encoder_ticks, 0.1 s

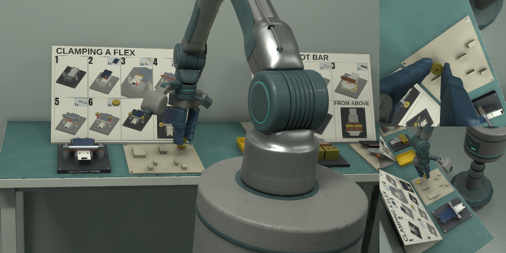R joints -6 49 98 5 34 -36, 595 67 58, -2 5 -100, -60 80 5, 25. Torso joints 286. Camera -1053 498 727, 90 -25 -34, -24 -97 7
1984,2602,3165,2103,2435,1644,25,286

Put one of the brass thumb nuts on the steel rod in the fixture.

1949,2576,3145,2085,2494,1516,14,286
